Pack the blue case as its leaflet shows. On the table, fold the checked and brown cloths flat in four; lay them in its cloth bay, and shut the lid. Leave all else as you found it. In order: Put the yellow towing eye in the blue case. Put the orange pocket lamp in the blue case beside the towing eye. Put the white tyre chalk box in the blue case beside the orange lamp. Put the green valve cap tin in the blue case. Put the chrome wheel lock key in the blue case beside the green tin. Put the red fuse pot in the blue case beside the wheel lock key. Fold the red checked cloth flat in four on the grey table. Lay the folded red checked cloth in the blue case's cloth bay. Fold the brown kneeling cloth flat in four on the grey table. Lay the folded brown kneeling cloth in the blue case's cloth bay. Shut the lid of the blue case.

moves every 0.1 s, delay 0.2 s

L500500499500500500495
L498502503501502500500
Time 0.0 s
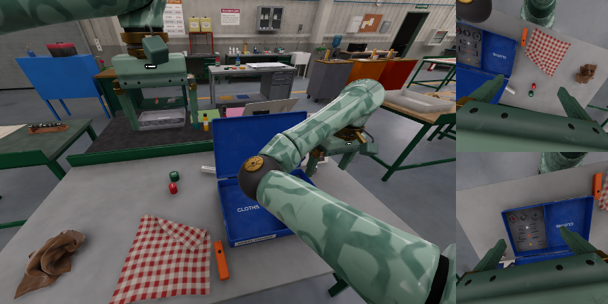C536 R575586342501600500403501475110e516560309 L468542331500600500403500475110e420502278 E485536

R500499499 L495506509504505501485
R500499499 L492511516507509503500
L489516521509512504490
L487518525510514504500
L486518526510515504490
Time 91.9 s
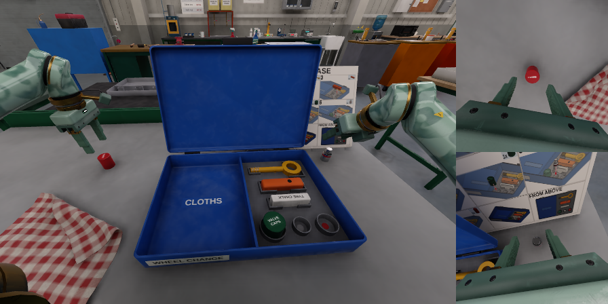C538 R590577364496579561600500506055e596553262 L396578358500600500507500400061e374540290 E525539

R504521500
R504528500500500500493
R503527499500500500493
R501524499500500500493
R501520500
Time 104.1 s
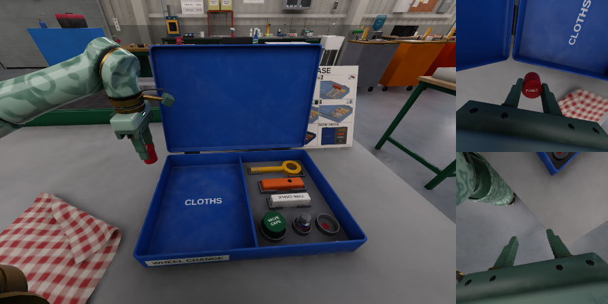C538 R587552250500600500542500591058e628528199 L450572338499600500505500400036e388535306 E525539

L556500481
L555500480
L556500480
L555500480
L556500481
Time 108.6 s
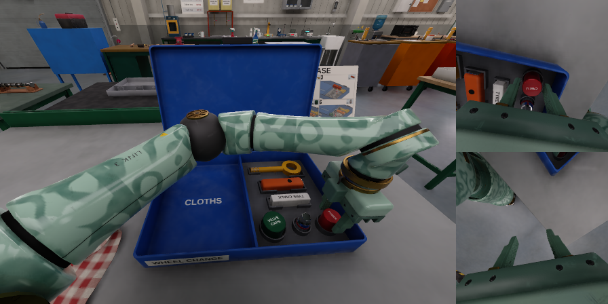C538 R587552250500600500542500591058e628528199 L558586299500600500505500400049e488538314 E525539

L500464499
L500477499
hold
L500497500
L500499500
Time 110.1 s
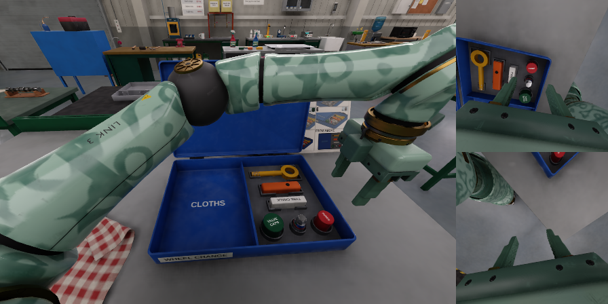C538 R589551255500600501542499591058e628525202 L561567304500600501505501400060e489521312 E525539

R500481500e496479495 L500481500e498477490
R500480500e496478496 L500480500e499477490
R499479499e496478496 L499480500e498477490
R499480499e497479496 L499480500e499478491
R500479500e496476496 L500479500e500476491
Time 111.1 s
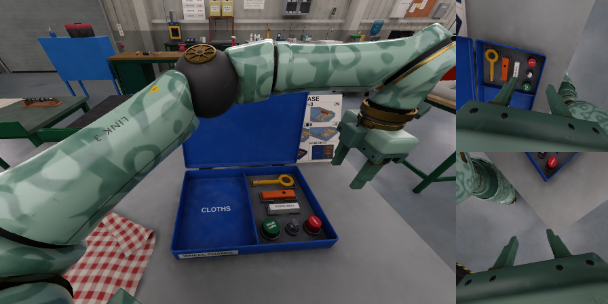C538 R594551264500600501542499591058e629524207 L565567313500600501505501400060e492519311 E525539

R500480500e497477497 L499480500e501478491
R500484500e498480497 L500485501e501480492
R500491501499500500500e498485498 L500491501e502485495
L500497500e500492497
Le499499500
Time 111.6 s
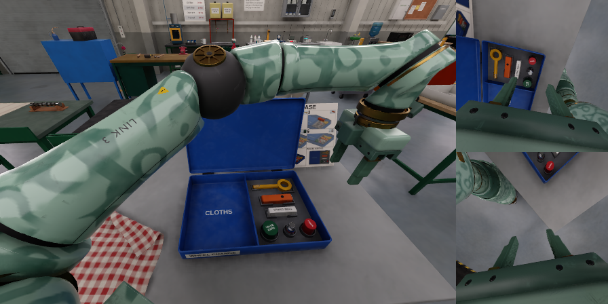C538 R596554268500600500542500591058e629523210 L567570317500600501505500400060e495518310 E525539

hold
L499498499499500500500
hold
L500499500500500500500 B499501501
B496506506
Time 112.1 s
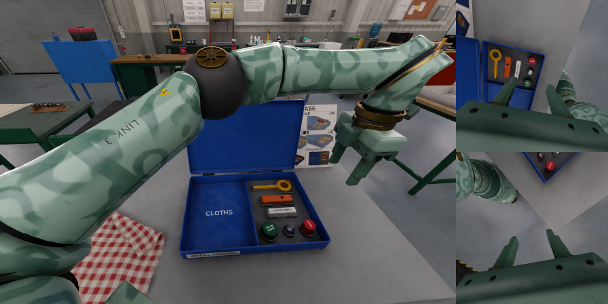C538 R596554269500600500542500591058e629523210 L567571317500600500505500400060e495518310 E525539

B490515514
B483525524
B477533531
B473538537
B470541540
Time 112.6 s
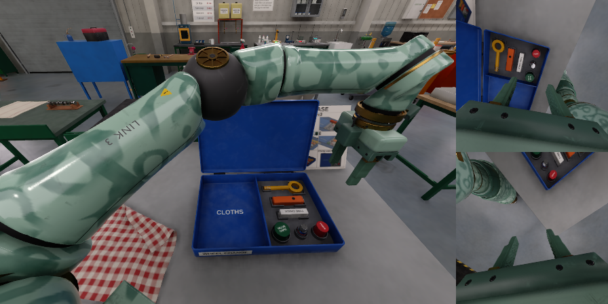C538 R596554269500600500542500591058e629523210 L567571317500600500505500400060e495518310 E525539

B470542541
L499499498 B471540539
B474536535
B479530529
B485522521
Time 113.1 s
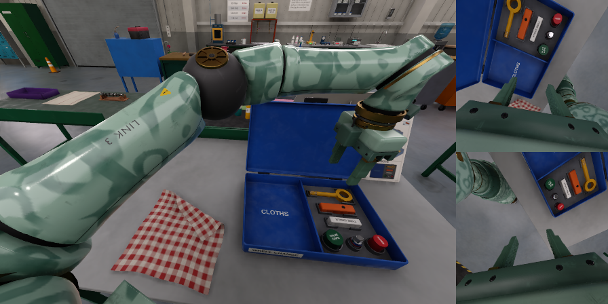C538 R596554269501600500542500591058e632523208 L567571317500600500505500400060e499518310 E525539

B492512512
B498507507
B501514512
B502528525
R494498502500500500500 B503542538
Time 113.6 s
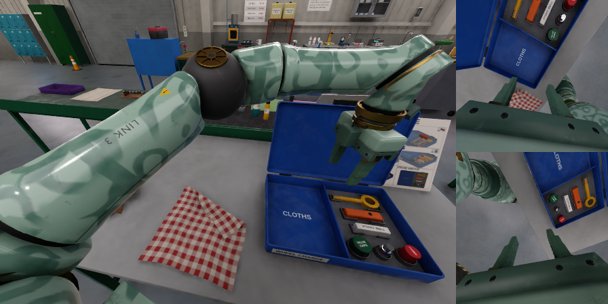C538 R596554269500600500542500591058e629523209 L567571317500600500505500400060e495518310 E525539

R492497503 B503552547
B502557551
B502557551
B502551546
B502541537
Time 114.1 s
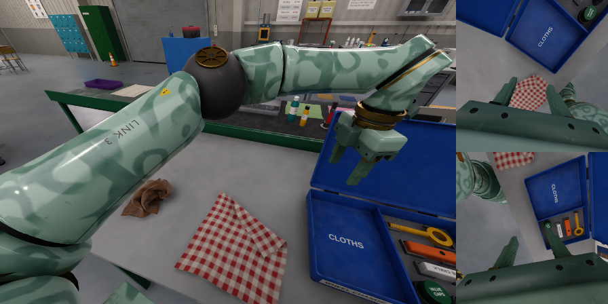C538 R596554268500600500542500591058e629523209 L567571317500600500505500400060e495518309 E525539

B501527525
B501512511
hold
hold
hold
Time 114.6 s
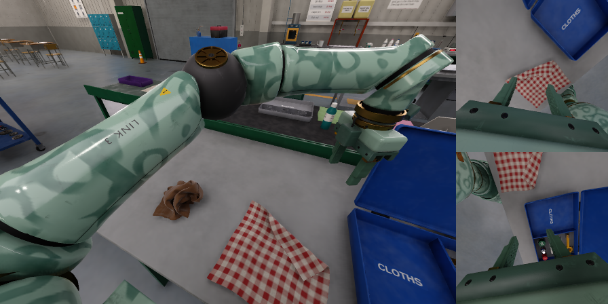C538 R596554269500600500542500591058e629523209 L567571317500600500505500400060e495518310 E525539

hold
L498499501
hold
hold
hold
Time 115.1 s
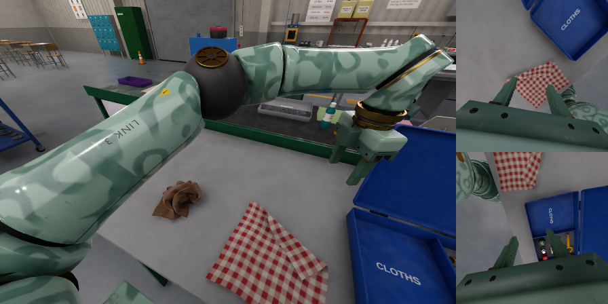C538 R596554269500600500542500591058e629523209 L567571317500600500505500400060e495518310 E525539

hold
E498501
E481509
E453523
E426537
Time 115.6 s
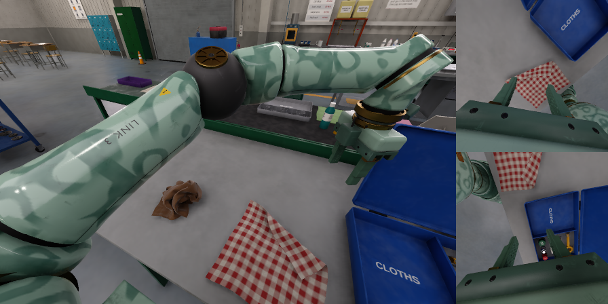C538 R596554269500600500542500591058e629523210 L567570318500600500505500400060e494518310 E525539

E414544
E426538
hold
hold
hold
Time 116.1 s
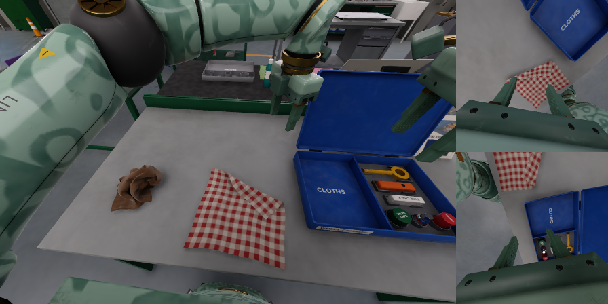C549 R575550304500600500506500600058e627520261 L530567339500600500542500409060e465514305 E504549

hold
hold
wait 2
R495505499500504500504 L495507492500502498500
R490511499499509500507 L489516483501504497503
R484516498498514499500 L482525474501506495503
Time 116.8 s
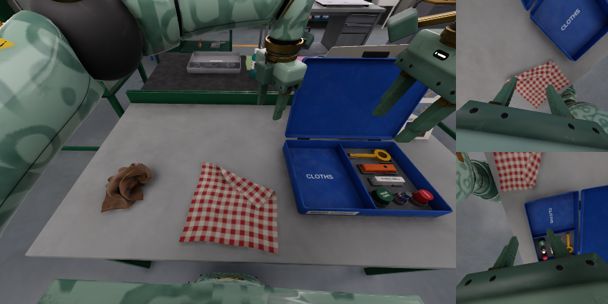C550 R573550306500600500504500600058e626520265 L527567339500600500544500410060e461514305 E502550

R480519498498517499500 L479529468501508493500
R479521498499519499500 L477532464501509493500
R479522497498519499506 L477533463501509493500
R480522497498519499500 L477534463501509493500
R479522498498519499503 L477533463501509493503
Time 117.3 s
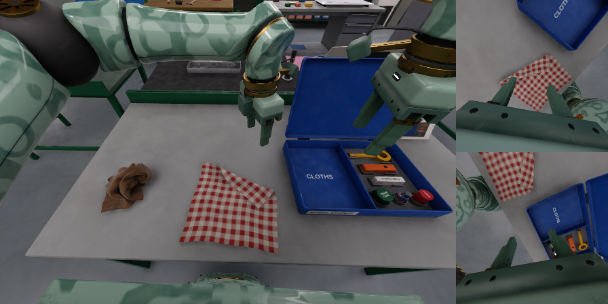C550 R564560305501600497531502595071e622525273 L517581325511599502532499405063e438522310 E502550

R479522498498519499500 L477533464501509493500
R479522498498519499503 L477533464501509493500
R479522497499519499500 L477533463501509493500
R479522497499519500503 L477533463501509493503
R479522497498519500500 L477533463501509493500
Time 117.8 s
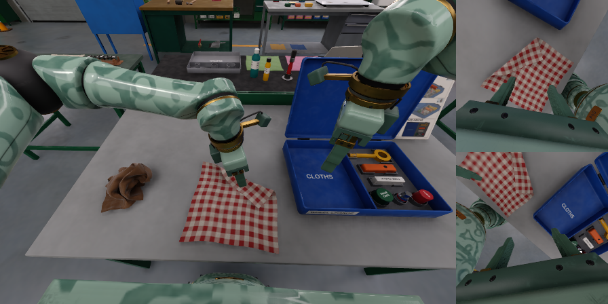C550 R553572304502600492561505579077e616533282 L505598306524597502516498401066e418535309 E502550

R480522498498519499503 L477533464501509493500
R479522498498519499500 L479534467501509493500
R479522498498519499503 L482535472501508494500
R479522498498519499500 L488535480500505496500
R479522498499519499503 L494533489
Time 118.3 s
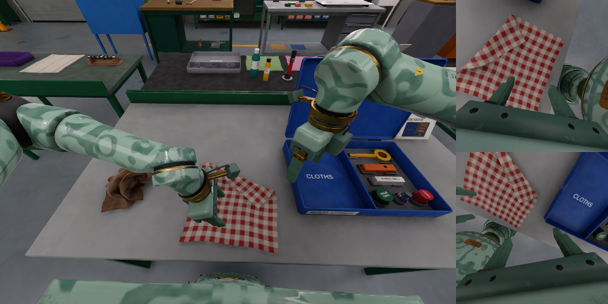C550 R542583303501599489584505553086e608543289 L494616289537593500500500400069e403550302 E502550

R479521498499519499500 L497531496
R479521498498519500503 L499526499
R479522498498519500500 L500515500
R479522498498519499503 L500505500
R479522498498519499500e482526502 L500500500
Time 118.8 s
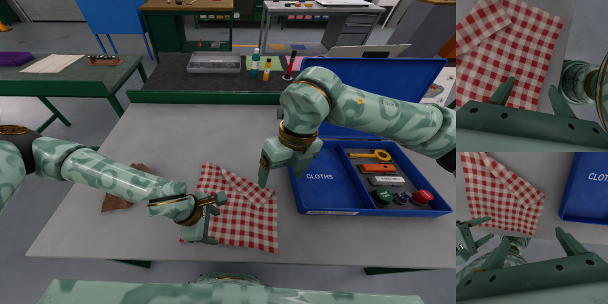C550 R532594303499599486597505525092e601552293 L491631284539592498497499400069e401559299 E502550

R479522498498519499503e482527501
R479522498499519499500
R479521498499518499503
R479521498498518500500
R480522498498519500503e486516498
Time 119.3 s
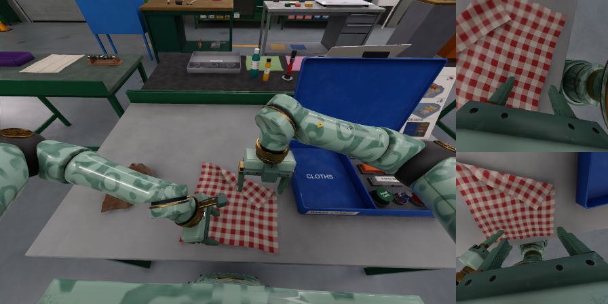C550 R520607302496598483599502487101e590567294 L491632284539592498497499400069e402559299 E502550

R483522498498519499500e488513498
R486523499499516499500e490512497
R489528499499510500500e493512496
R492532499500504500500
R496531499
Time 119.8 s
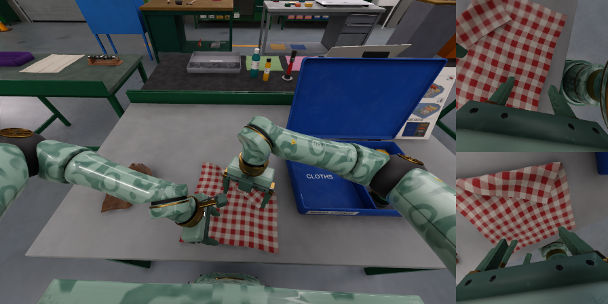C550 R512618302492598482591500459104e585574293 L491632284539592498497500400069e402559299 E502550

R498527500e499510495 L500500500
R500522500e501504498 L500505500
R500518500e500503498 L500511500
R500516500 L500514499
R500516500 L500515499
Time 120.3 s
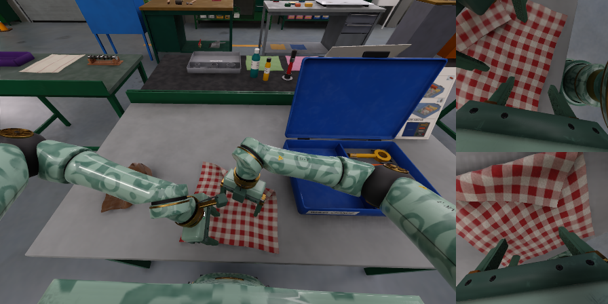C550 R510634301492598482590499456104e583579291 L491633285539592498497500400069e402561299 E502550

R500516500 L499515499
R500514500 L499513499
R500508499 L500507500
hold
L500503500500500501500
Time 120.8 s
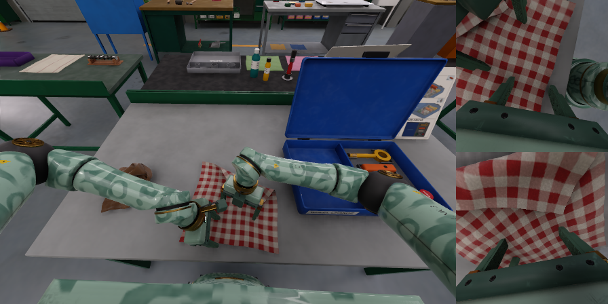C550 R510642301492598482590499456104e582582289 L491640284539592498497500400069e402565298 E502550

hold
hold
R504500509
R509499519
R512499526
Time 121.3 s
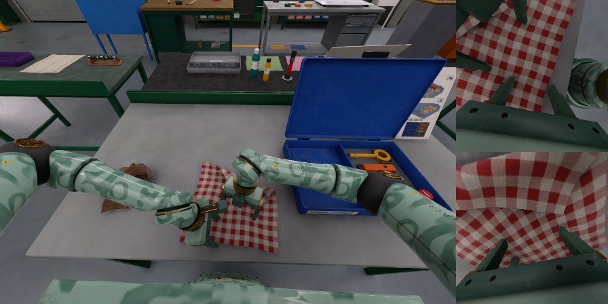C550 R510642302492598482590499456104e582582290 L491640285539592499497501400069e403565298 E502550

R513499527
R513499527
R513499528
R513499528
R513499527
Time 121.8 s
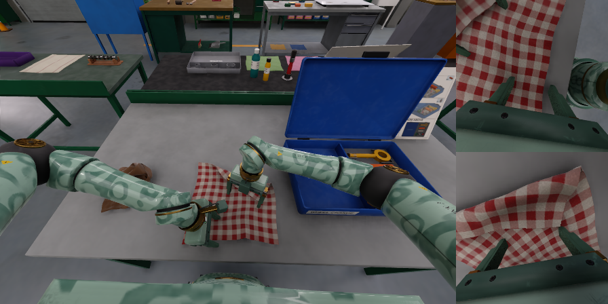C550 R516641313492598482590499456104e584579291 L491640285539592500496501400069e403565298 E502550

R513499527
R513500527
R513500528
R513500528
R513500527
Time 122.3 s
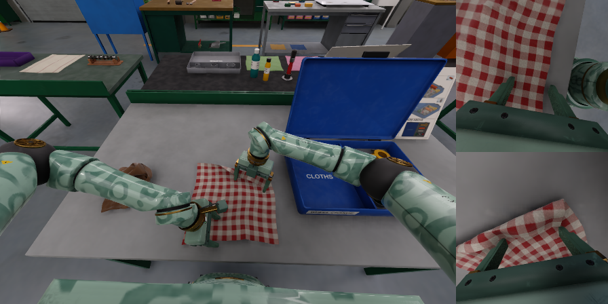C550 R523641329491598482590500456104e582574294 L491640285539592499496501400069e403565298 E502550

R513500528
R513500528
R513499527 L500502499
R513499527
R512496525 L500498499
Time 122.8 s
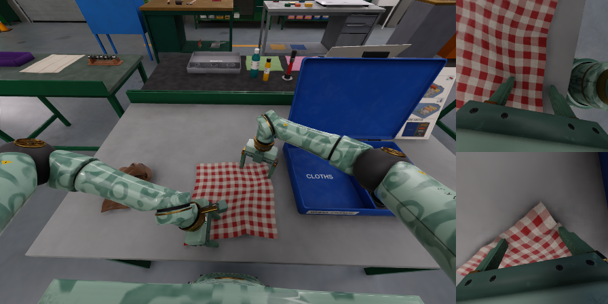C550 R530641343491598482590500456104e577570298 L491640285539592500496501400069e403565298 E502550

R508480516 L500481499
R503465506 L500463499
R501461500 L500459499e496473507
R500468498 L500467499e498477506
R500483499 L501481500
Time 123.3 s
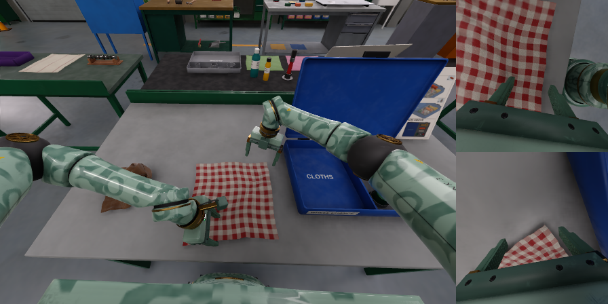C550 R535634352491598482590500455104e575565300 L491633284539592499497500400069e402561299 E502550

R500494499
hold
hold
hold
R500500500501496500497 L500488499
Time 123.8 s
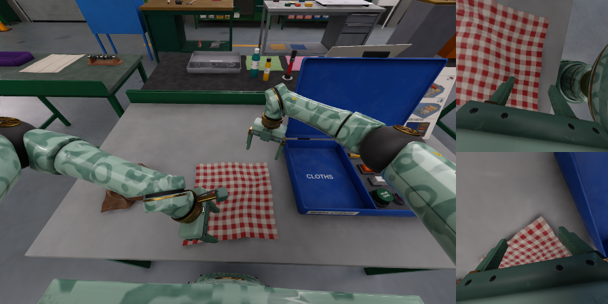C550 R535625351491598482590500455104e578560301 L491624284539592499497500400069e401554301 E502550

R501501500501491500493 L499476501500499500500
R502501499502487500494 L496470512499496501500
R502502498503484501493 L493473524499493504496
R503502498503483501494 L488483538498489506500
R503502498503482501493 L486493547497486508496
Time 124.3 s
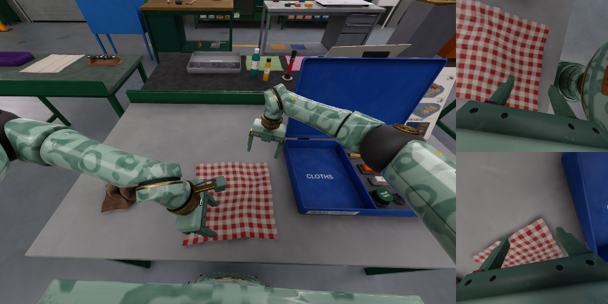C550 R535626351493598483595501468090e578560301 L490615288538593499500499400069e400549301 E502550

R503501499503482500500 L484499551497484509500
R502502499503482500494 L484500551497484509496e506487504
R502501499503483500500 L483500551497484509500
R503501498503483501494e505502498 L483499551498484509496
R503501498503482501500 L483500551498485509500
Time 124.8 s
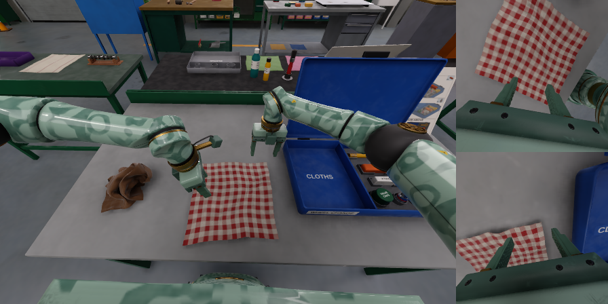C550 R536627351498599487600503503077e580559301 L482612315522598502529495404057e401540302 E502550

R503502498503482501494 L484500551498485509496
R502502499503482500500 L483501550498484509500
R502502499503482500494 L484502547498485509495
R502501499503482501500 L487509538498487507500
R503501499503483501494 L491517528499490506500
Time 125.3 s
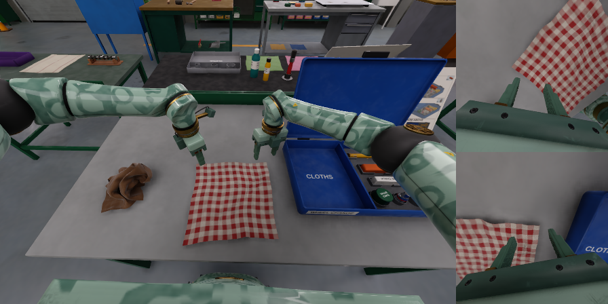C550 R538628350500600492595503532059e582559300 L474613339507600501553497415043e407538305 E502550

R502501499503483501500 L494526516
R501501498503483500494 L497531508
R501501498503482500500 L499531502
R502501498503483500497 L499526500
R502501499502486501500 L500515500
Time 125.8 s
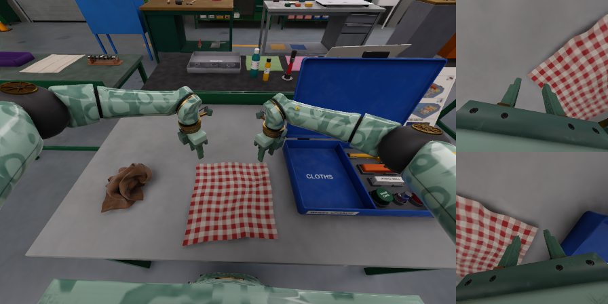C550 R539629350501600497580501561047e585558299 L471624350500600499562499422044e416543308 E502550

R501501499501490501500
R500500499501495500500
L500500499
R501499500500500500500
R501500500
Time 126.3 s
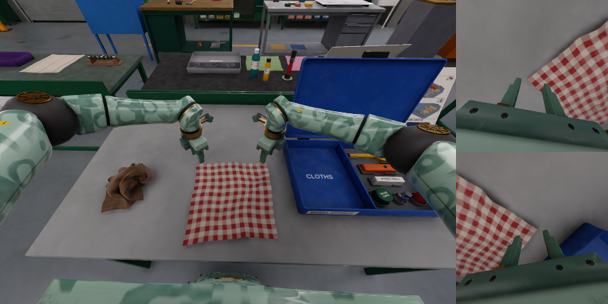C550 R539630349500600500567500575044e587558299 L471630350500600500562500421044e417547308 E502550

hold
hold
hold
R500499499500503500500 L500487499
R501499498500507500500 L501473498
R501499498500509500500 L506461494500499500500
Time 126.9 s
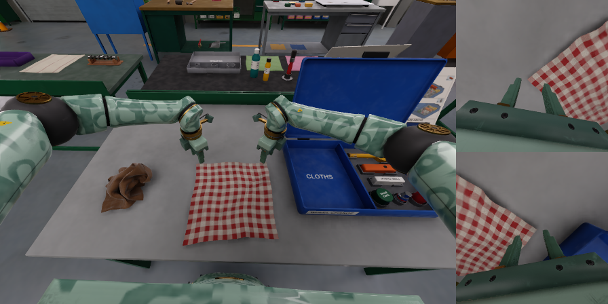C550 R539630350500600500567500574044e587558299 L471629350500600500562500421044e417546308 E502550

R501500498500508500500 L514459486
L525469475500498500500
L534485466500496500500
R500499500 L539495461499496500500
L539499460499496500500
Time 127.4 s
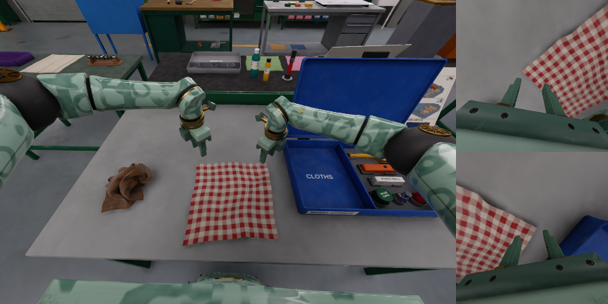C550 R540630349500600500575500566044e588558298 L478613342500600500564500423044e417537309 E502550

L539500460500496500500
L539500460500496500500
L539500460499497500500
L540500460499497500500
L540500461500496500500
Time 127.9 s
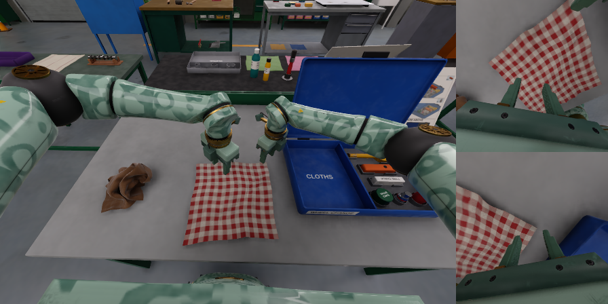C550 R540630349500600500575500566044e588558298 L498612322500600500569500428044e431538312 E502550

L539500461500496500500
L539499460500497499500
L539499460500497499500
L539500461500496500500
L538502461500496500500
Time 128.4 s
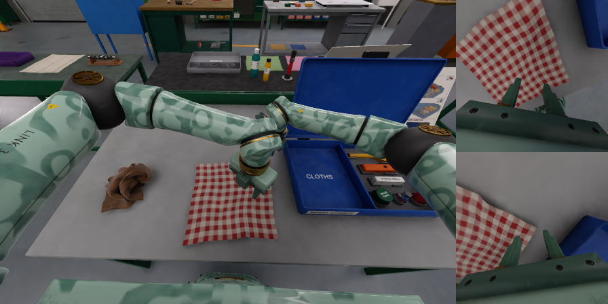C550 R540630349500600500575500566044e588558298 L519612301500600500574500432044e450541311 E502550

L534509466500497500500
L527517472500497499500
L517526483
L508532491
L502531497
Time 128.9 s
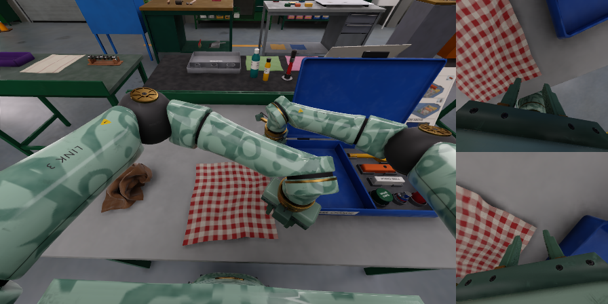C550 R540630349500600500575500566044e588558299 L536617284500600500578500437044e469548305 E502550

L500526499
L500515500500500500500
hold
hold
hold
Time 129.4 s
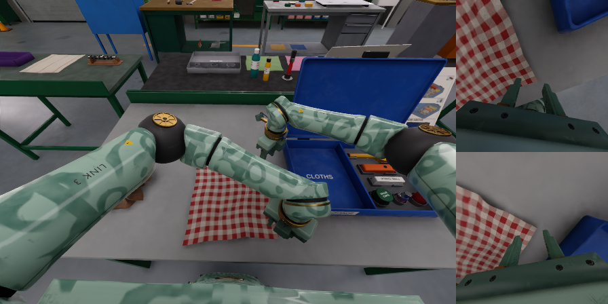C550 R540630349500600500575500566044e588558298 L537629283500600500578500437044e470554303 E502550

L500500500
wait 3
R500510499499500501500 L499509497501500501500
R501520498498500502500 L498518495502500502500
R502524498498501502500 L499522495502500502500
R501522499499500502500 L499520497501500502500
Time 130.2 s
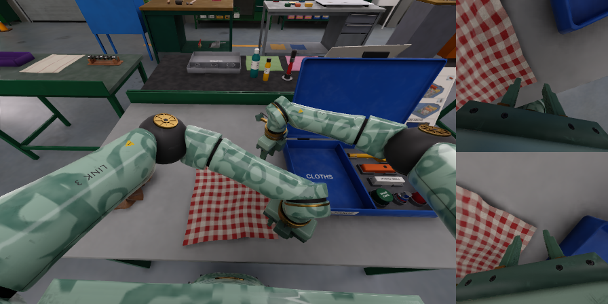C550 R540632349499600499575501566044e587561298 L537632282499600501578501437044e471556303 E502550

R500519499 L499518498
R499515499500500500489 L499515500500500500489
R499509498 L498509501
R498503498501501500490 L497503502501501500479
R496502496 L495502504
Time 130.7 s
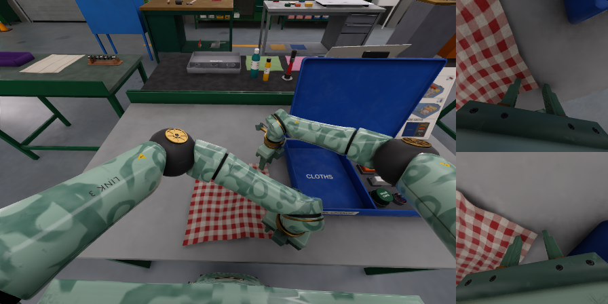C550 R540642348497600497575504566033e585565297 L537641281497600502578503437033e473561300 E502550

R496502495500501500490 L495503504500501500490
R496502495499501500500 L494503505
R496503495499501500494 L494503504500501500494
R495503495500501500494 L494503505500501500494
R495503494500501500495 L494503505500501500495
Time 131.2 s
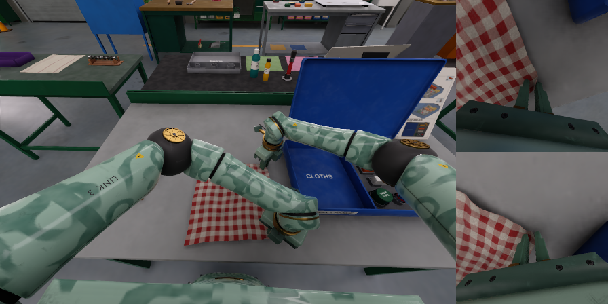C550 R539642347497600498576504565013e586566297 L535641282497600503577504436012e471561302 E502550

R496503495 L494503505
hold
R499503498500501500500 L497503502500501500500
hold
hold
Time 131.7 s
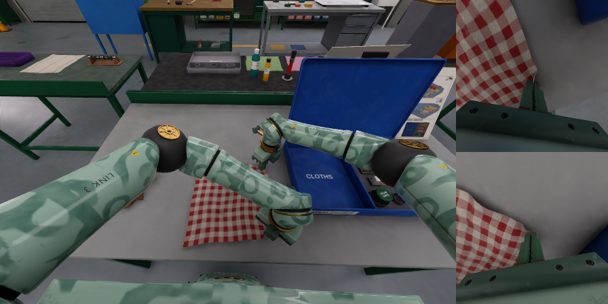C550 R537642345497600498577504564001e585566297 L533641284497600503576504435002e469560303 E502550

hold
R496494499500503500500 L495494501500496500500
R492485499500506500500 L491485500499491499500
R487474499501508499500 L488475499498487498500
R484468498501510499500 L485469498498484498500
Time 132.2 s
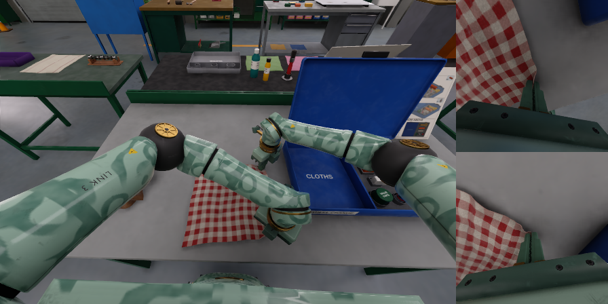C550 R535640345497600498580504560001e585565297 L531638284498600502579503439002e466559304 E502550

R480465498501514500500e495490505 L481465498499483499500
R477466498500517502500 L478465499499482500500
R474468498499518503500 L475468498499481500500
R472470499499519503500 L473471498500481500500
R469475498498519503500 L470475498500481501500
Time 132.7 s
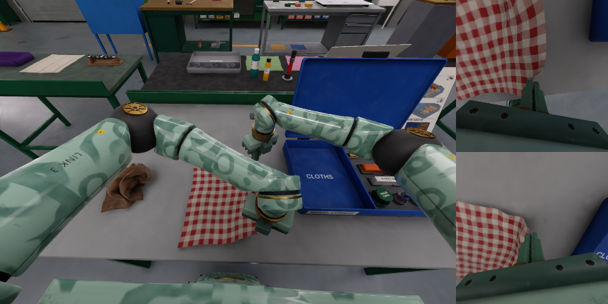C550 R525624344496600500591504541001e584560299 L522623284500600500593500463002e457552309 E502550

R466479498498519502500 L467479497499481501500
R463485498498519502500 L464485497499481501500
R460491497498518503500 L462492498500481500500
R459499497498518503500 L461499498500481500500
R461505498498519503500 L462505497500481501500
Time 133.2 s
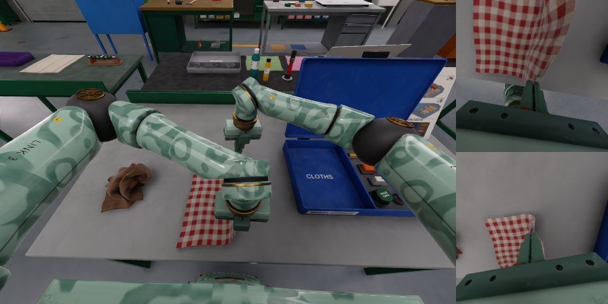C550 R506613344491600499599509505001e570557304 L503612283501600500600499500002e436548311 E502550

R463512498498519503500 L465512497500481501500
R465517498498519503500 L467518498500481501500
R467523498498519502500 L468524498500481500500
R468527498498518502500 L469527498500482500500
R473526499498517501500 L474526498500483500500
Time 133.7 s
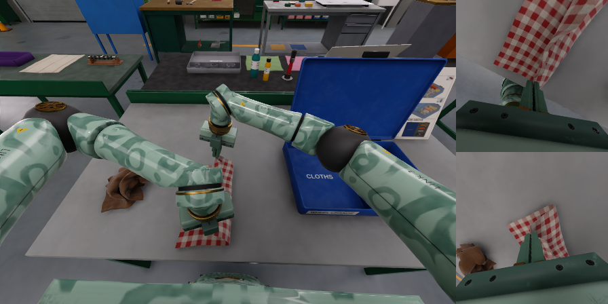C550 R487620343486599499595513470001e553563302 L485619283500600500594500534002e417554307 E502550

R479523499498516501500e475508492 L480523498500484501500
R483522499499515500500e477505492 L484522498500485501500
R484521499499514500500e477504492 L485521499500486500500
R486519499498512500500e478502492 L486519499500488500500
R489516499499510500529 L489516499500490500529
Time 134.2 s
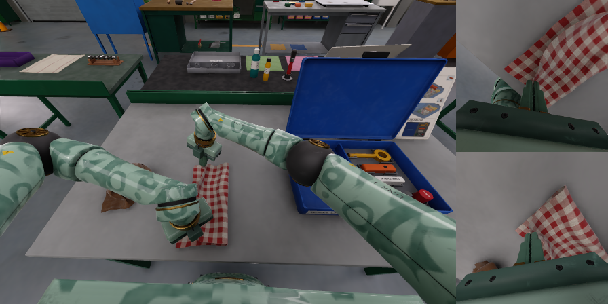C550 R475633343485599499582512445001e538568298 L474632282500600500581500559002e405563300 E502550

R494509500 L494509500500494500500
R498503500500502500500 L498503500
hold
hold
hold
